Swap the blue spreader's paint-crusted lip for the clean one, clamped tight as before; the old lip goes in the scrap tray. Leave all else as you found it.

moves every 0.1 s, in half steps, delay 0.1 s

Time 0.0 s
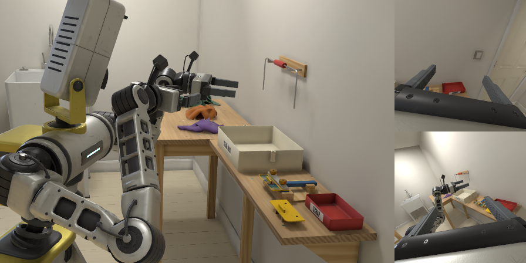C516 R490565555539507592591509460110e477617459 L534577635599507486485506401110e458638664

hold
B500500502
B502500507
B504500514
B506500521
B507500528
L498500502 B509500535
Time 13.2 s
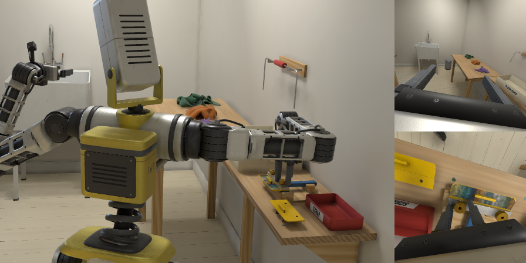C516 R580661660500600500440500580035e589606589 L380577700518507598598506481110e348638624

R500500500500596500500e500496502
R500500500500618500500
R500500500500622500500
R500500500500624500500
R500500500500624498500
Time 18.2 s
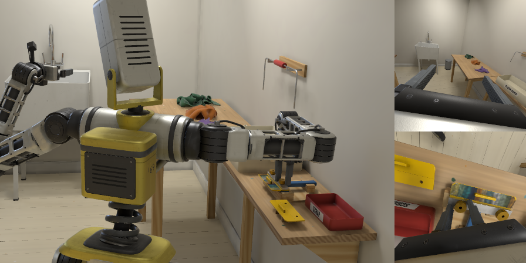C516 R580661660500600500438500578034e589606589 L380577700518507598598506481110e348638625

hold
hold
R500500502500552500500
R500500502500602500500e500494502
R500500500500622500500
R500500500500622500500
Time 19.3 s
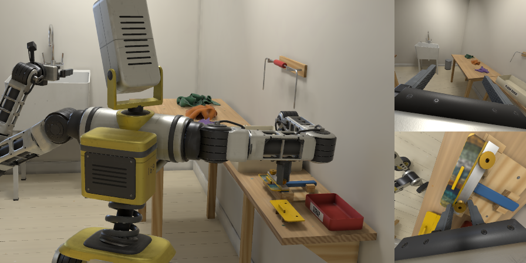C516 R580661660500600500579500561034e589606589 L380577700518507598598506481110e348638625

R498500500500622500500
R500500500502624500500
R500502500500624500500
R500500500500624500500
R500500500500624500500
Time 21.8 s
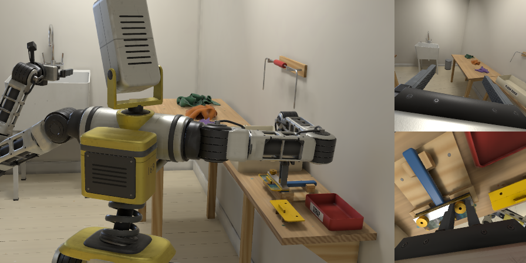C516 R580661661500600500522500402025e589607589 L380577700518507598598506481110e348638624

R500500498500376500500
R500500500500376500500
R500500500500376500500
R500500500498378500500
R500500500498378500500e500494502
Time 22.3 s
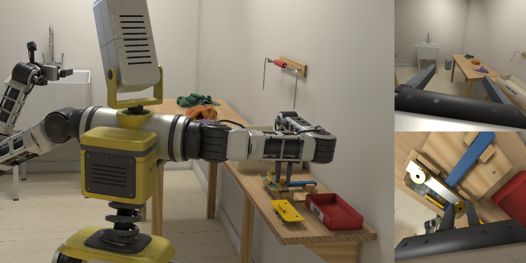C516 R580661660500600500597500478025e589607589 L380577700518507598598506481110e348638624

R500500500500376500500
R500500500500376502500
R500500500500376502500
R500500500500376502500
R500500500500376500500
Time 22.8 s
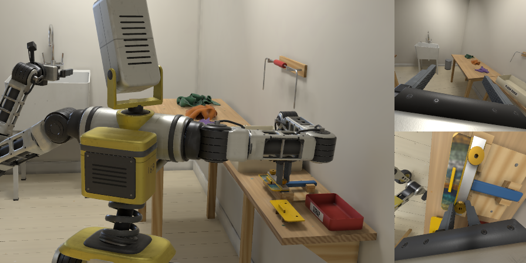C516 R580661660500600500562500578025e589606589 L380577700518507598598506481110e348638624

R500500500498378500500
R500502500498378500500e500494502
R500502500498376500500
R500502500498384500510
R500502500498426500500
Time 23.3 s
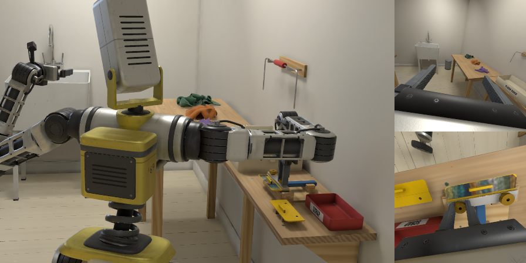C516 R580661660500600500457500590025e589606589 L380577700518507598598506481110e348638625

R500500500500472500500
hold
R500500500500508500500
R500500500498550500500
R500500500500596500500
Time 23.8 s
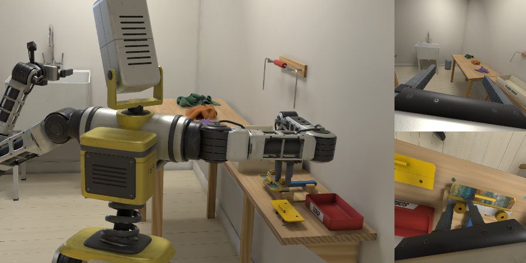C516 R580661660500600500443500582035e589606589 L380577700518507598598506481110e348638625

R500500500500618500500
R500500500500622500500
R500500500500624500500e500496502
R500500500500624500500
R500500500500624498500
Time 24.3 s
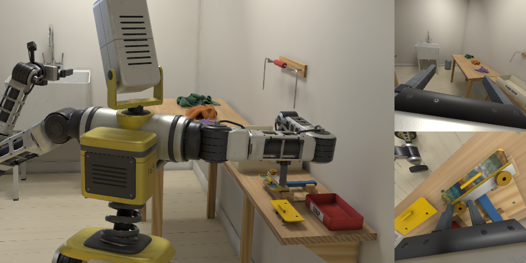C516 R580661660500600499545501589035e589606589 L380577700518507598598506481110e348638625

R500500500500624498500
R498500500500622500500
R500500500502622500500
R500500500500624500500e500498500
R500500500500624500500
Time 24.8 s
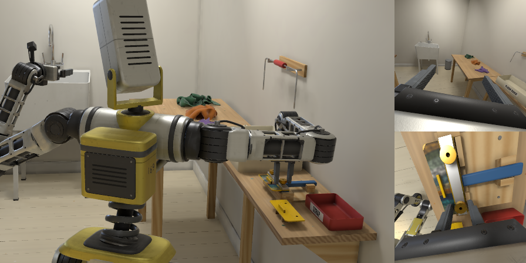C516 R580661660500600500600500498035e589607589 L380577700518507598598506481110e348638624

R500500500500624498500
R500502500500624498500
R500500500500622500500
R500500500500622500500e500498502
R500500500500624500500
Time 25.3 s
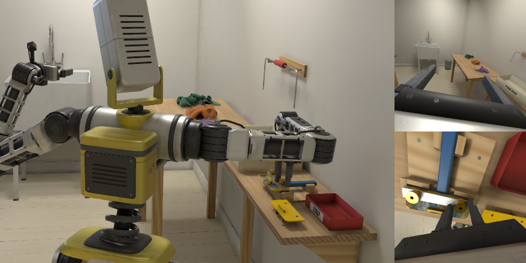C516 R580661660500600500542500409035e589607589 L380577700518507598598506481110e348638624

R500498500500624500500
R500500500500624500500
R500500500500624498500
R500500500500622498500e500496502
R500500500500614500465
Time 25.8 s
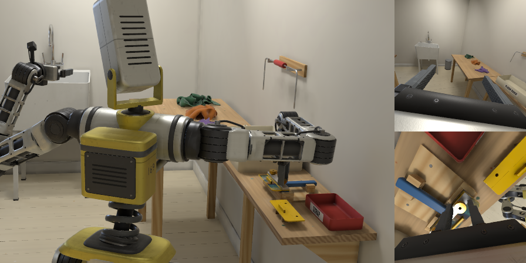C516 R580661660501600500436500424035e589607589 L380577700518507598598506481110e348638625

R500500500500574500500
hold
R500502500500504500500
hold
hold
R500502500500450500500
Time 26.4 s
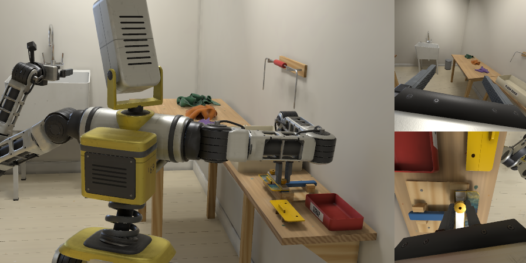C516 R580661660500600500409500458024e589607589 L380577700518507598598506481110e348638625

R500502500500400500500
R500502500500380500500
R500502500500378500500
R500500500498376500500e500492502
R500500500498376500500
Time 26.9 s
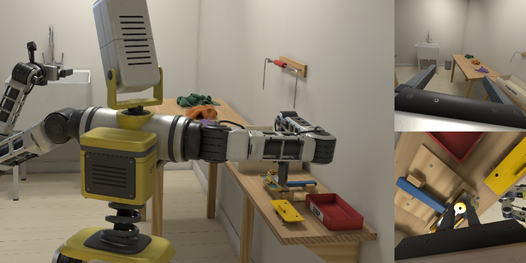C516 R580661660500600500476500403024e589606589 L380577700518507598598506481110e348638625

R500500500500376500500
R500500500500376502500
R500500500498378500500
R500500500500378500500
R500500500500378500500
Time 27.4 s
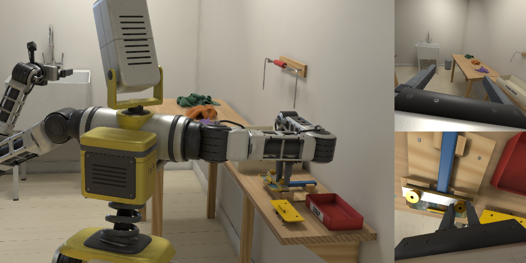C516 R580661660500600500577500436024e589606589 L380577700518507598598506481110e348638625

R500500500500378500500
R500500500500376500500
R500500500500376500500e500492504
R500500500498378500500
R500500500498378500500
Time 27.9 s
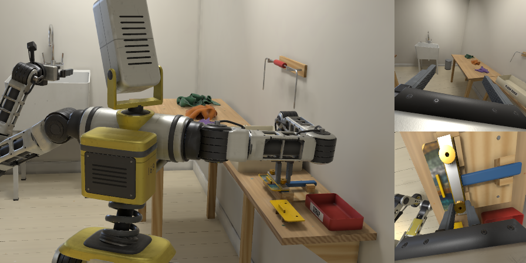C516 R580661660500600500591500541024e589606589 L380577700518507598598506481110e348638625

R500500500500378500500
R500500500500378502500
R500500500498376502500
R500500500500376500500
R500500500500378500500
